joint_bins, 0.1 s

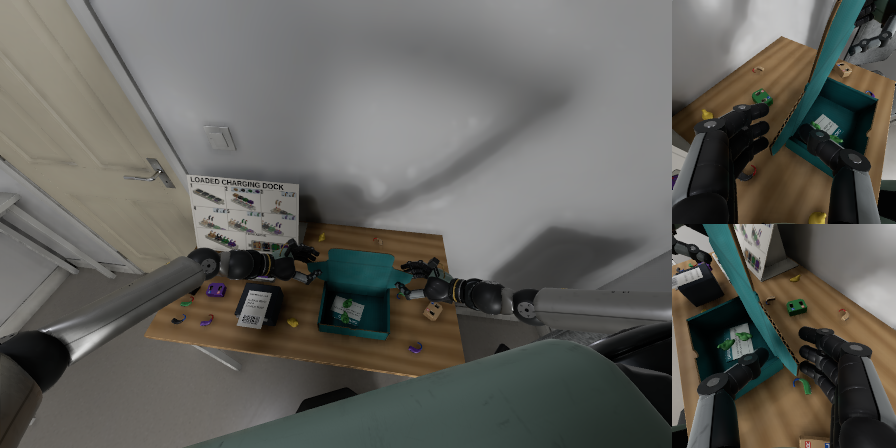R joints -7 81 -53 113 13 3 142, 419 -306 960, 64 52 -57, 63 -78 -1, 35, tips 0 -27 145, 23 26 147, 0 26 146, -23 25 147. L joints 48 35 -78 89 -31 4 133, 521 -46 978, 13 -81 -57, -99 -16 -1, 34, tips 0 27 145, 23 -26 146, 0 -25 147, -23 -25 146. Torso joints 926. Base. Head -14 50. Camera 129 -20 1648, 62 -15 -77, -24 -97 0

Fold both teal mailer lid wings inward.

128 128 128 128 128 128 128 54 128 128 128 128 127 128 128 128 128 128 127 128 128 128 128 128 128 128 128 51 128 128 128 128 128 128 128 128 128 128 128 128 128 128 128 128 128 128
